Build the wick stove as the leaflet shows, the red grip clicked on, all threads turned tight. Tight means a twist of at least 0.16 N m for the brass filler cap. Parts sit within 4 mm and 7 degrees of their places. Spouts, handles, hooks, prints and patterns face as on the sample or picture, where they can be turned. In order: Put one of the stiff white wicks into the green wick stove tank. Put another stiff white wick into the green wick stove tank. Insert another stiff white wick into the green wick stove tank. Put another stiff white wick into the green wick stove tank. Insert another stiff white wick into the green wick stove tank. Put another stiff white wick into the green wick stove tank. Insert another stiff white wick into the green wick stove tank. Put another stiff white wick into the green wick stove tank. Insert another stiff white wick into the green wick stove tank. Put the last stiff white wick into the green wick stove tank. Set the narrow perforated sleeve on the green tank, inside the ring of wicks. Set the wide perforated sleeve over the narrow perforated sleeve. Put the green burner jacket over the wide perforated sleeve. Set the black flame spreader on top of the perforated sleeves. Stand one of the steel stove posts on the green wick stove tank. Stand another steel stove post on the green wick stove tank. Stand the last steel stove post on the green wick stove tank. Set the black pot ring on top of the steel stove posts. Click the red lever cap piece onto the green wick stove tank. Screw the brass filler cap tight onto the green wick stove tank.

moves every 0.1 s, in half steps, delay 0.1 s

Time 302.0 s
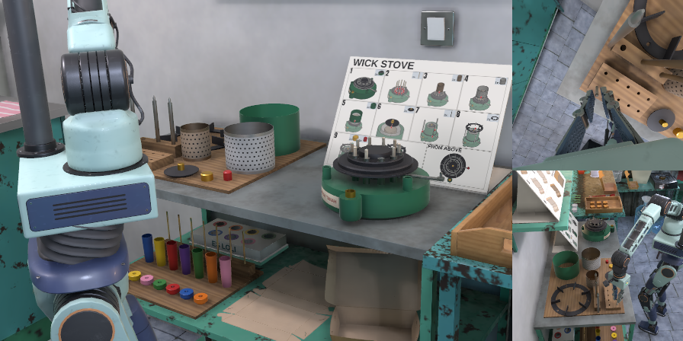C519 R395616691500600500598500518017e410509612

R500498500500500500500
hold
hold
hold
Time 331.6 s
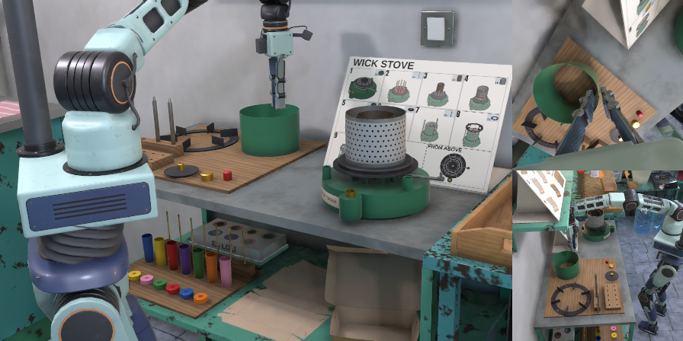C519 R508599686499600500531500405018e460521613

R500536500
R500538500
R500536500
R500532500
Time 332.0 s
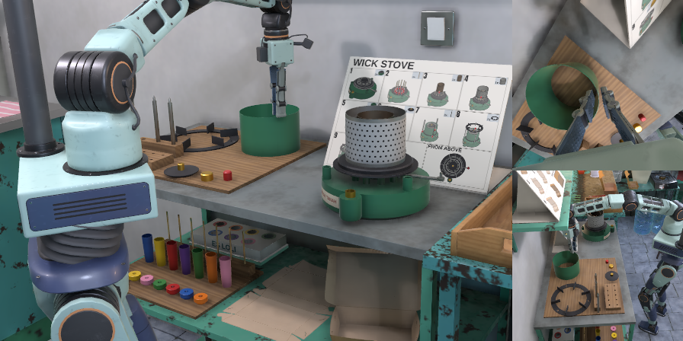C519 R508606685499600500531500405018e460522613

R498522501
hold
R500500500
R500498500500500500482
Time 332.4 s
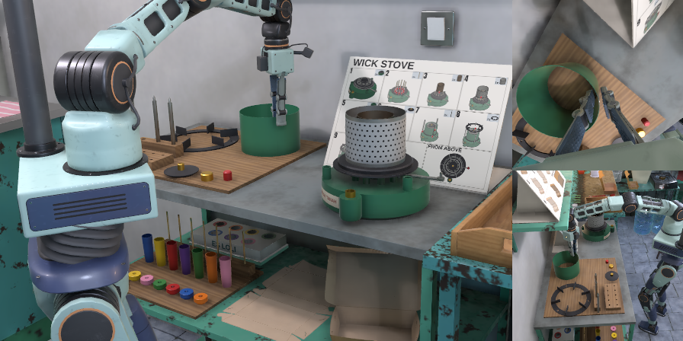C519 R508610686499600500531500405018e460524614

R500500500
hold
hold
hold
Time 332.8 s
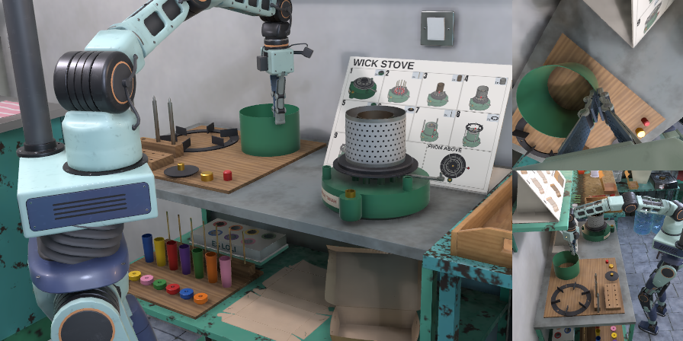C519 R508610686499600500531500405001e460524614

hold
R500494497
R499470493
R499442483
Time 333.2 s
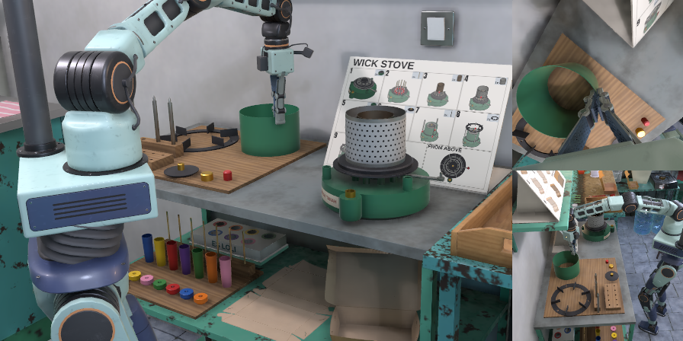C519 R508610685499600500531500405001e460523614

R500426456503500500500e473422473
R502428429
R502436411
R506444403
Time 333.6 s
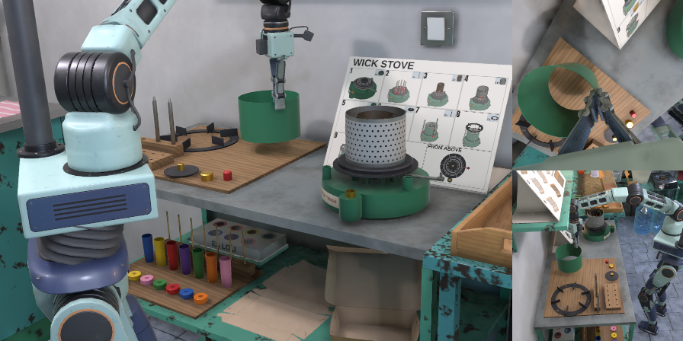C519 R509597677499600501531501405001e455509608

R509450403
R513452405
R518450405
R524448403501502502500
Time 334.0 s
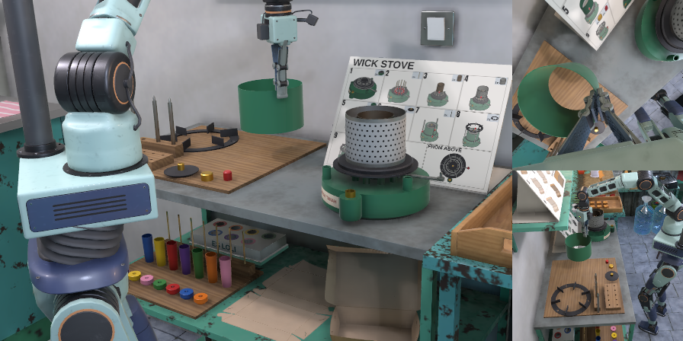C519 R511584653500600500532501405001e450487592

R527448406e496456447
R531448408
R533448414
R540448413
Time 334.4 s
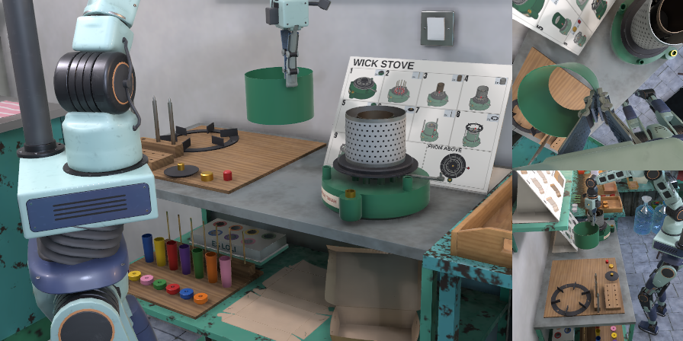C519 R517573634499600501531501405001e449478580

R545448412
R546450417
R553452419500500500500
R560456418
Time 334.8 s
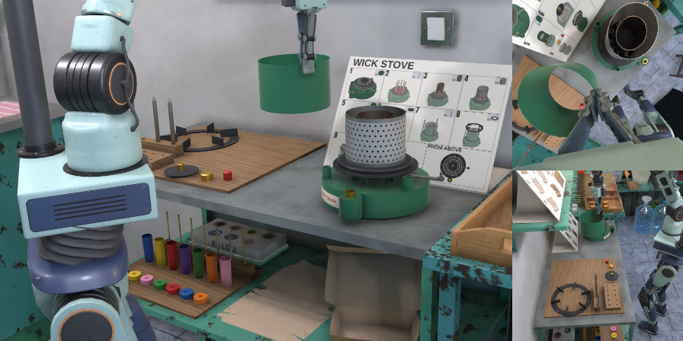C519 R527562615499600501531501405001e452474572

R565464419
R569470421
R574476427
R577480430502500499500e550520501
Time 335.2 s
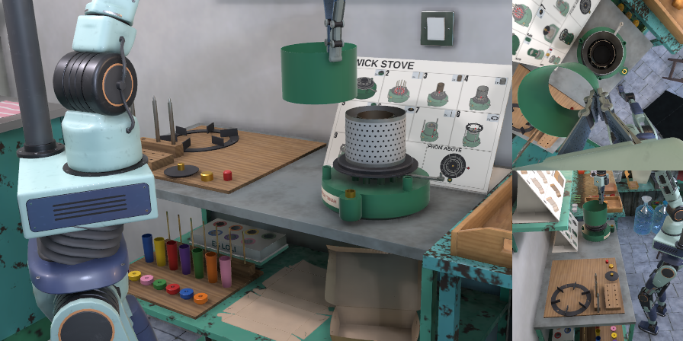C519 R540555600499600501531501405001e458475569

R583484430
R582492436
R574526445
R560560459
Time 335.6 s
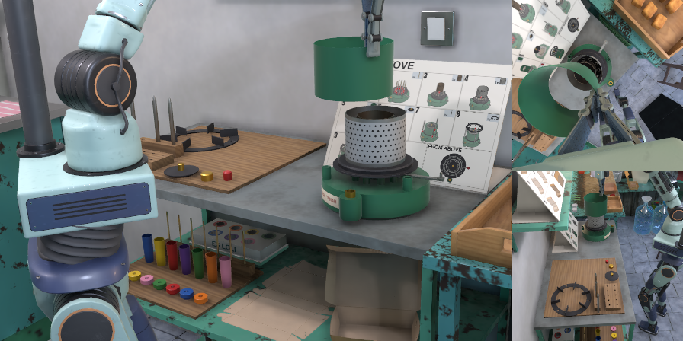C519 R557552585498600501531502405001e471481568

R533584481
R509590495
R498576501
R497552503
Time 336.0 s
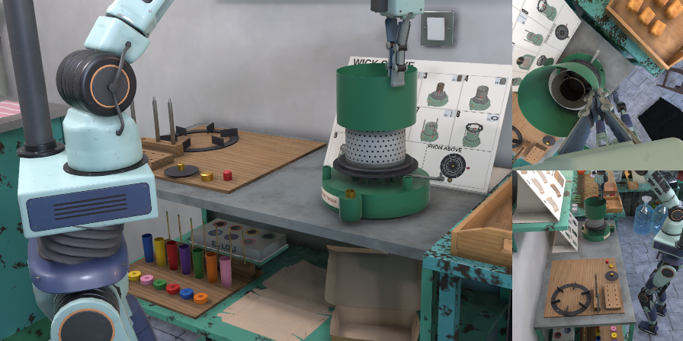C519 R566571579499600501531502405001e479487569

R498526501
hold
hold
hold
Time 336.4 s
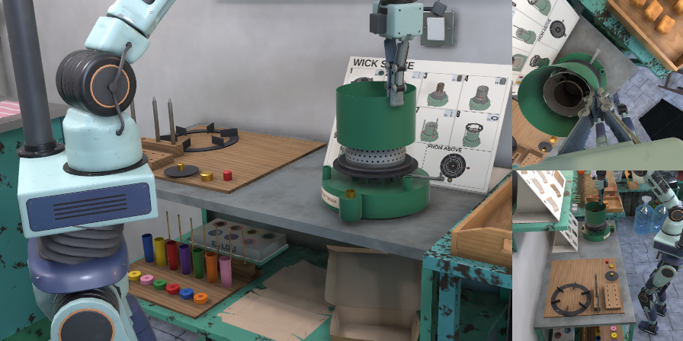C519 R565576579499600501531502405001e480488570

hold
R500520500
R500540500
R500544500
R498532501
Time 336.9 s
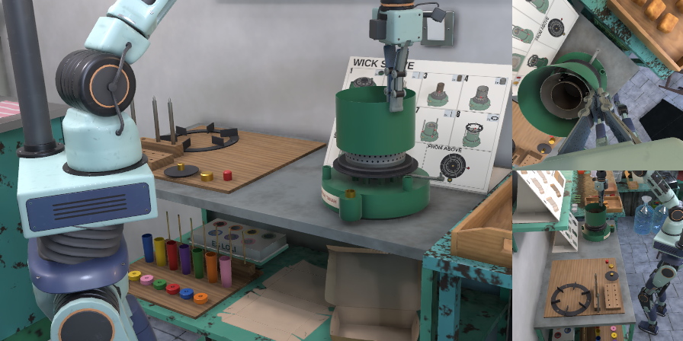C519 R565580579499600501531502405001e480488570

R498522501
R498518501
R500516500
R500514500
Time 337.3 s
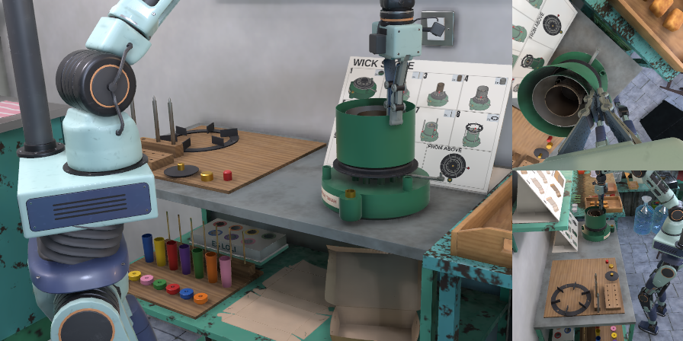C519 R565586580499600501531502405001e482490571

R500514500e505510509
R500514500e505510509
Re503504503
hold
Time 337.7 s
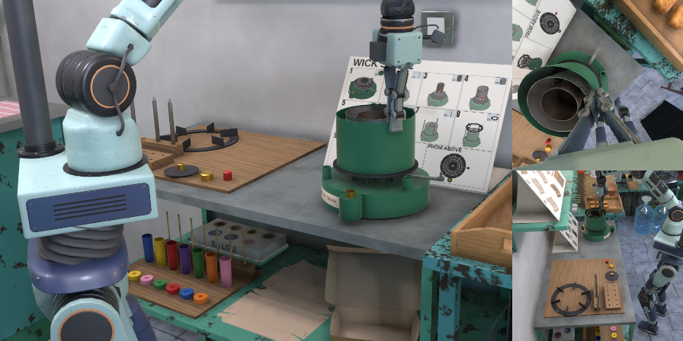C519 R565590580499600502531502405001e482491573

hold
R500502500500500500510
R500502500500500500503
R500484500
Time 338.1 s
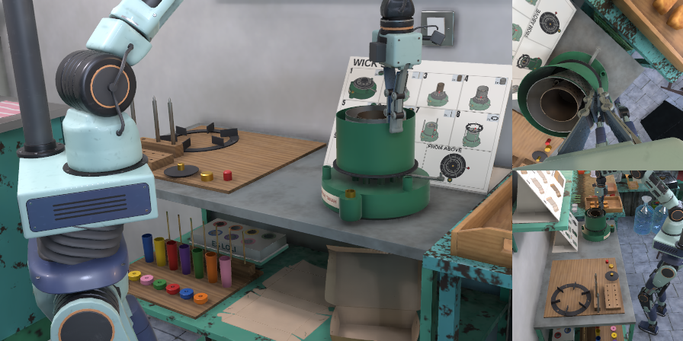C519 R565590580499600501531502405006e482491573

R501454502
R498422501
R494400502
R473420517500498500525
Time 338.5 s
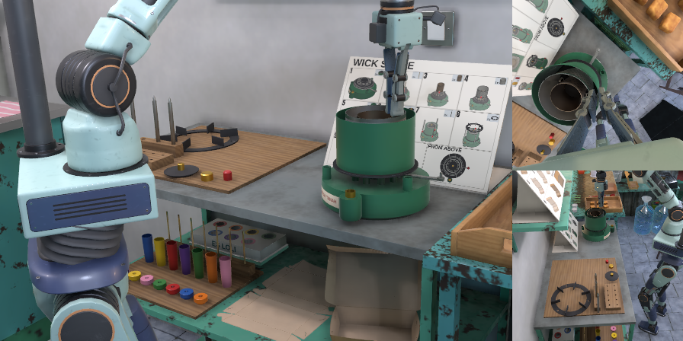C519 R565578580499600502531502405008e480489571

R439466539498494501500
R414506556498492501500
R408522562500490500500
R407528560500490500500
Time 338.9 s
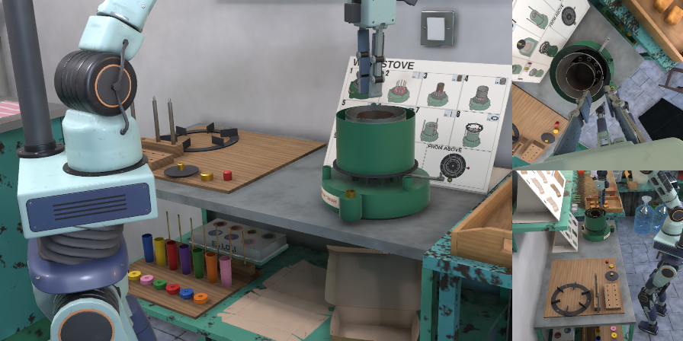C519 R552572589499600501535501406033e470481571

R407530560500492500500
R408530562500492503500e447480507
R410530557500492503500e452486508
R409532559500490500500
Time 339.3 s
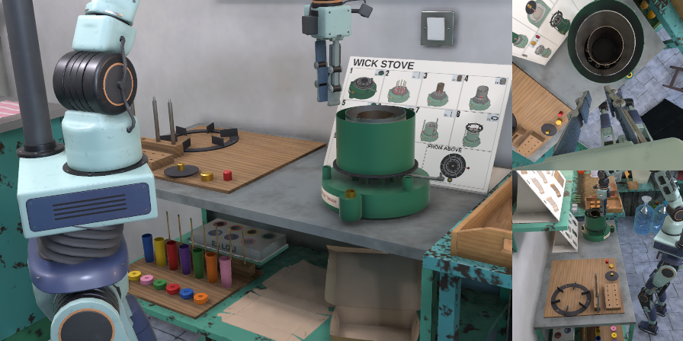C519 R529579603499600501542501409033e454474571

R410534557500492500500
R410538557498492501500
R414540556500492503500
R411540559501490502500
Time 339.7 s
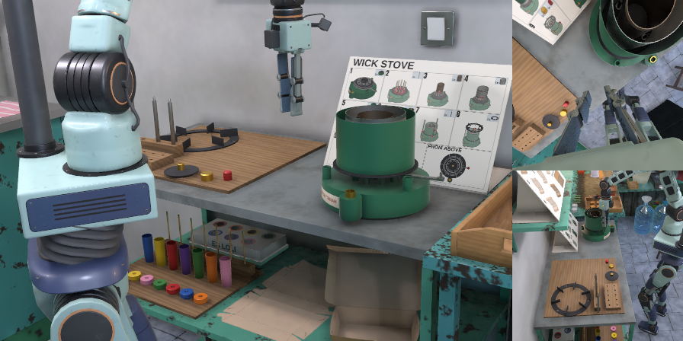C519 R512586614500600500547500412033e447473572

R412540556500492500500
R410540557500492500500
R413540558500492500500e469508528
R413540558501492502500e468512531
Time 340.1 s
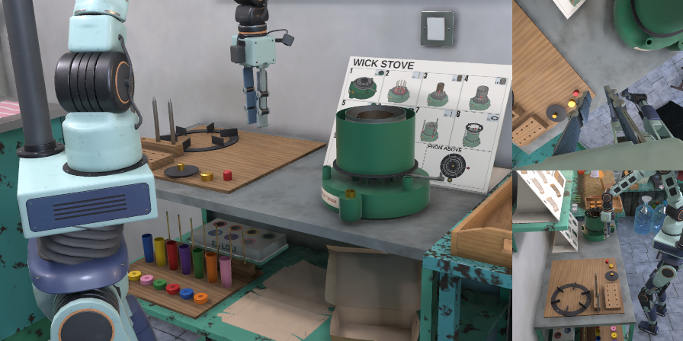C519 R493595626500600500553500415033e441473575

R413538558501492502500
R413538555500492500500
R413538558500492500500
R411540559500490500500
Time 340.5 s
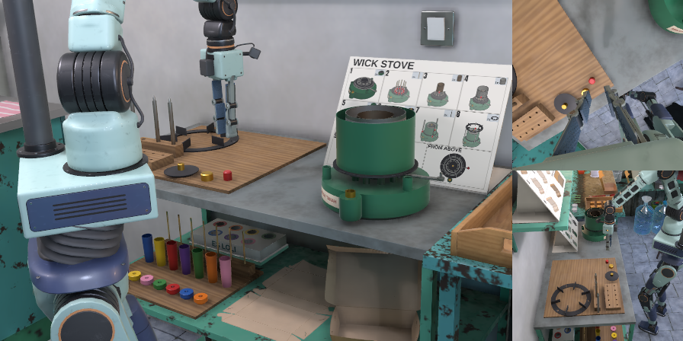C519 R473603638500600500558500418033e434476582

R414540556501492502500
R412540556501492502500
R414536556502492499500
R428530548502492499500
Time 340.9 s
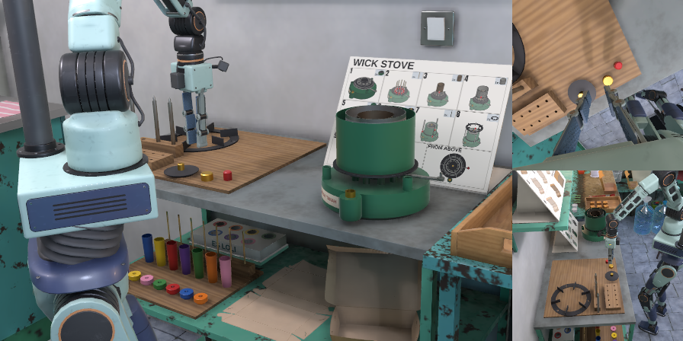C519 R452613652500600499563499423033e425483592

R447524536501494502500
R466516522
hold
R497500503
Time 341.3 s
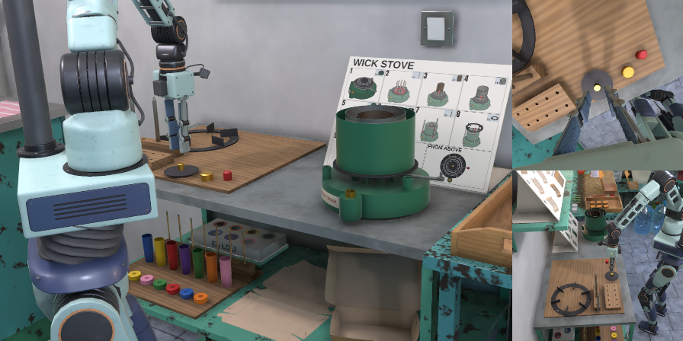C519 R444617657500600499565500424033e422487595

hold
hold
hold
R500516500
R500534500
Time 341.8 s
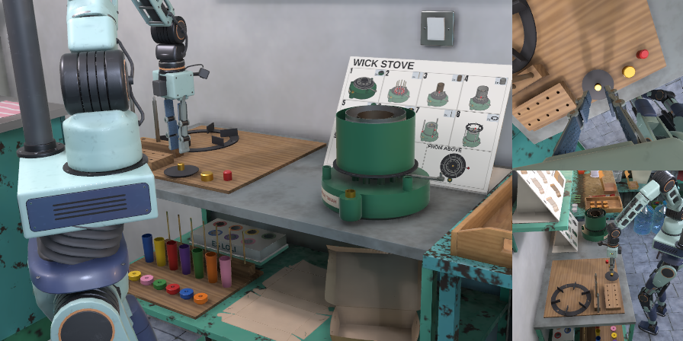C519 R444617657499600500565500424033e422486595

R500542500499498498500e494522521
R500538500e494520521
R500532500e498516517
R502528499
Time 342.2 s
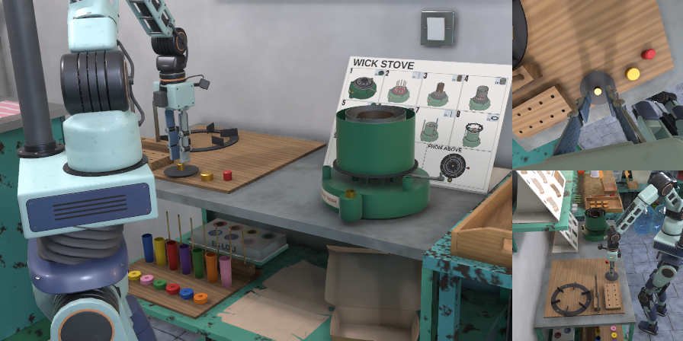C519 R444625657500600499566499425033e422491600

R500516500
hold
hold
R502500499500500500467
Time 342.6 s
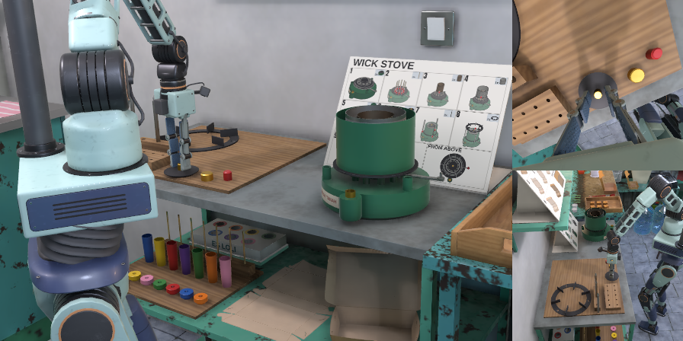C519 R444628657500600499566500425033e422493601

R502500499
hold
hold
hold
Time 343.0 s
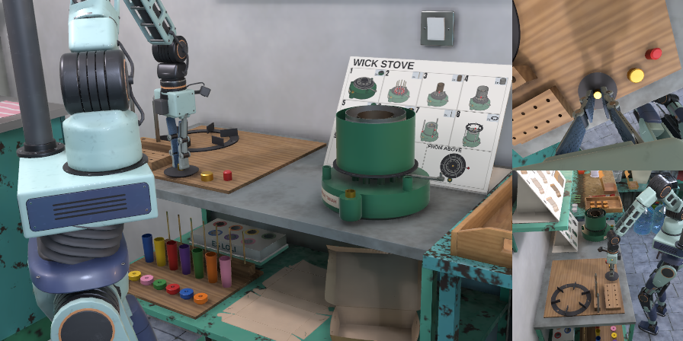C519 R444628657500600499566500425017e422492601

hold
R500494500
R506470498
R516442492
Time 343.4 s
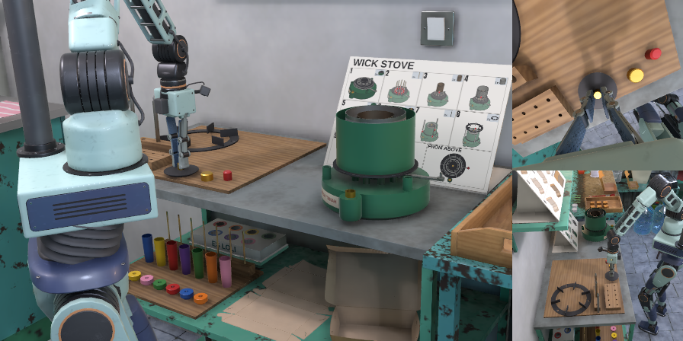C519 R444626657500600499566499425016e422491600

R539430478
R565432466
R581444457
R589450454
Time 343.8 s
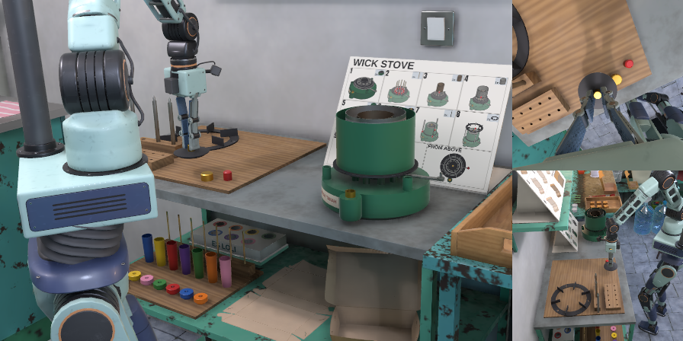C519 R457611651500600500566500425016e428482591

R587456452500500500500
R590454455
R590454453
R589456454
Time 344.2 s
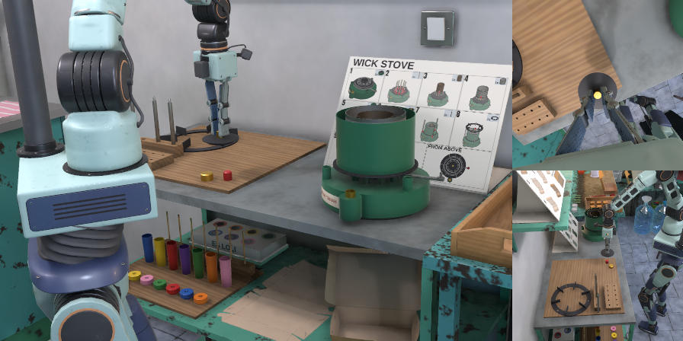C519 R474603642500600500566500425016e434478585

R592454454e525490477
R589456454
R586456456
R590454455
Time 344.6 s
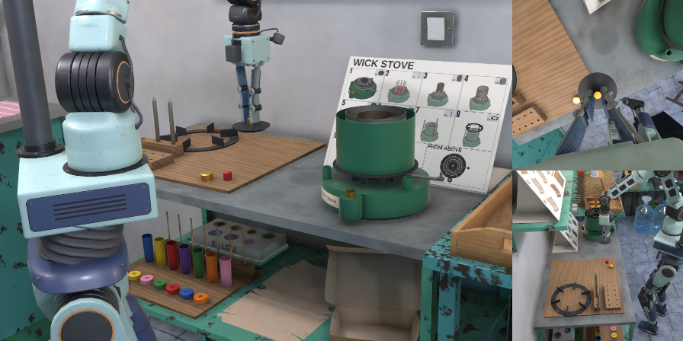C519 R496592631500600500566500425016e442475578

R592454454
R590458453
R593462453
R592468454
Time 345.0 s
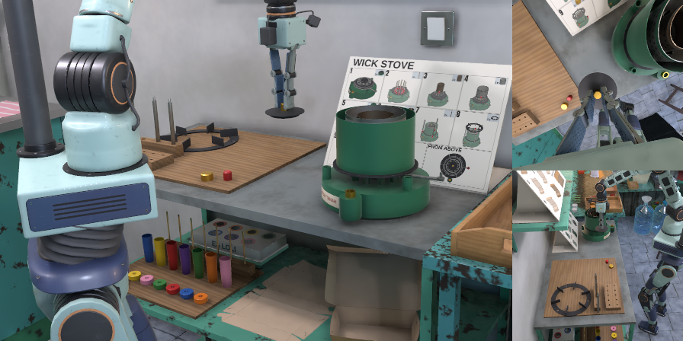C519 R514583622500600500566500425016e448475575

R593470453
R596472450
R598478449
R599484451
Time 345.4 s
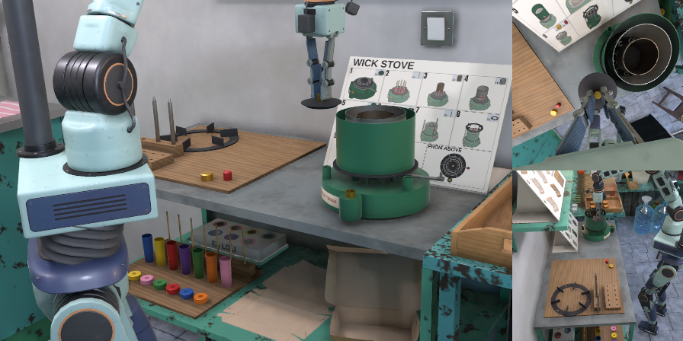C519 R537577610500600500566500425016e460479575

R597486452e559532506
R590490453
R571494463
R549498475
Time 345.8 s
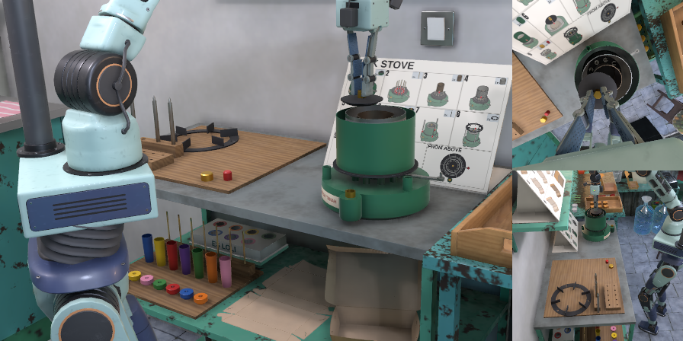C519 R556575601499600500566501425016e473486575

R522498490
hold
hold
R500500500
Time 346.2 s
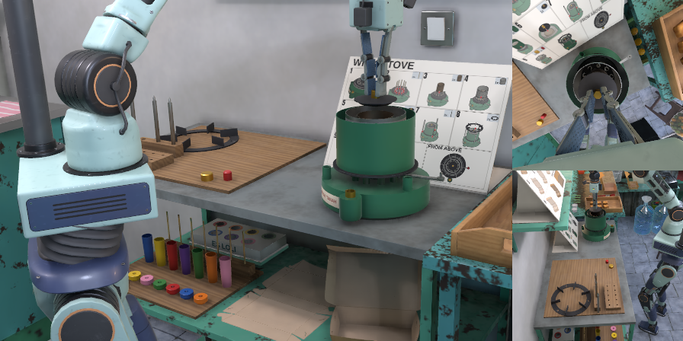C519 R559574599500600500566500425016e475487575

R500502500
R500518500
R498532501498502501500
R500532500
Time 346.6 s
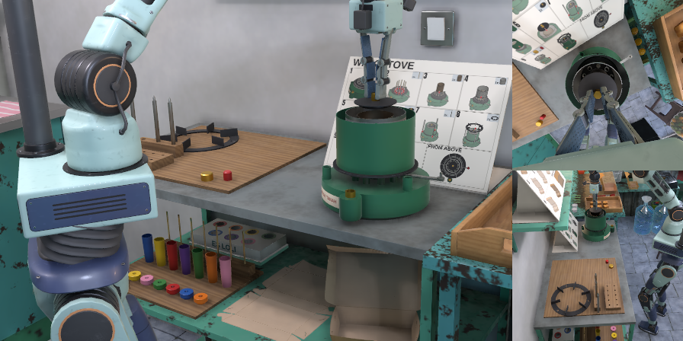C519 R559577599500600500566500425016e476487575

R501522502
R500514500
R499514498
hold
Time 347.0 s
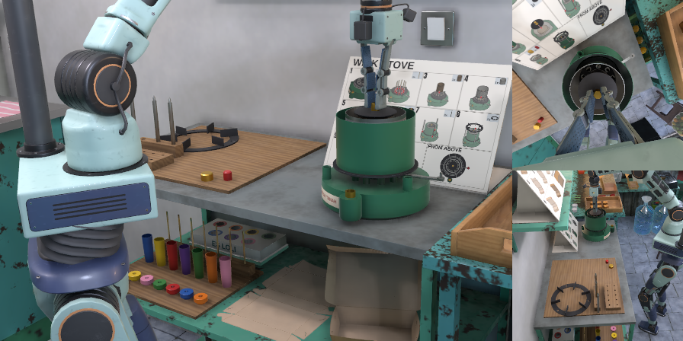C519 R559582599499600499565500424016e477489576

R500502500
hold
hold
R500500500500500500517
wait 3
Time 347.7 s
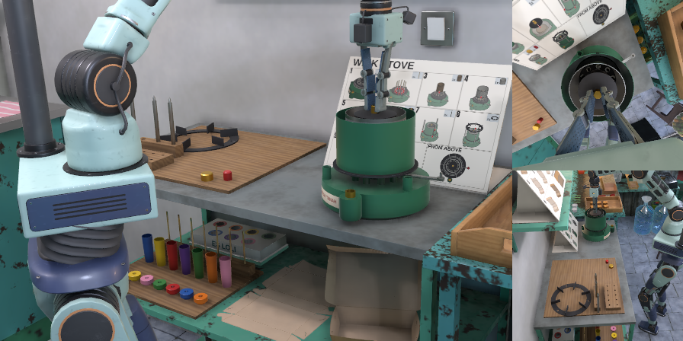C519 R559583599499600499565500424016e477489576

hold
hold
hold
hold
R500482500
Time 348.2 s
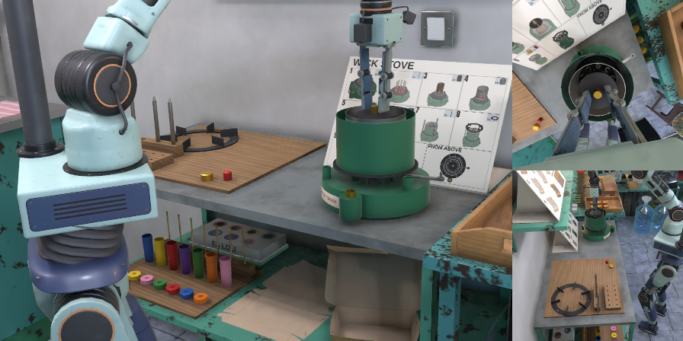C519 R559583599499600499565500424033e477489576

R498452501
R486430511
R463426530
R441446548500500500492
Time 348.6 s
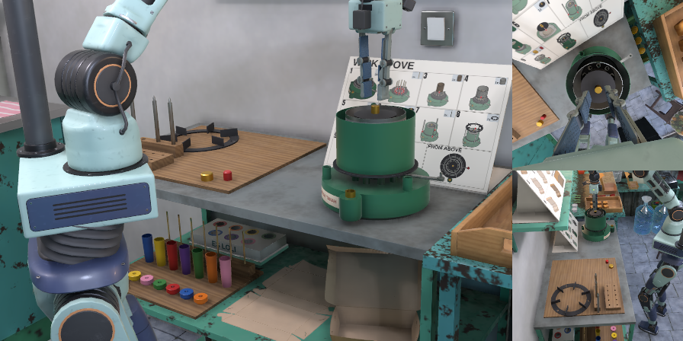C519 R558574600499600500565500424033e475487575

R423480560e443474513
R416506565
R411514572
R415514569
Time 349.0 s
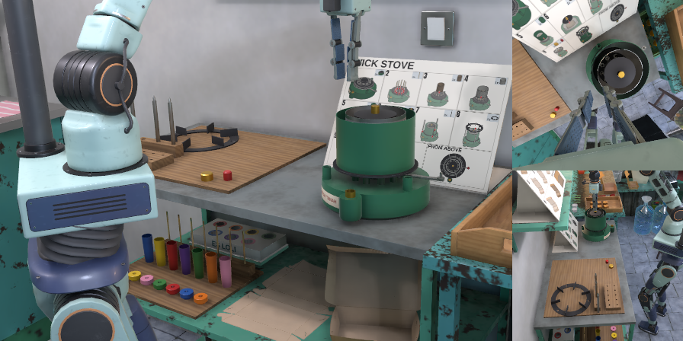C519 R542568613500600500565500424025e463481576

R413514571
R415514569
R413514568
R413514571
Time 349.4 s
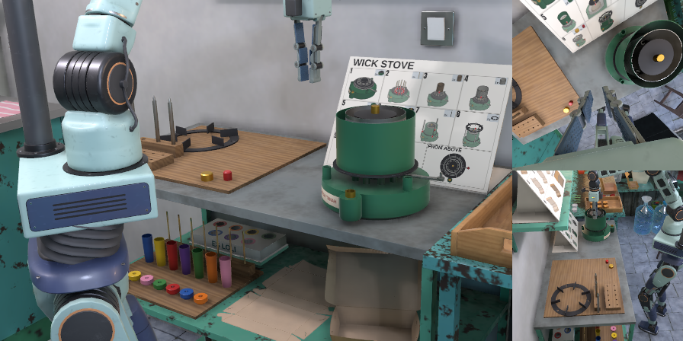C519 R523571627500600499565499424025e453478578

R415514569501500502500e464502519
R415514569e464504522
R415514569e466506522
R415512569
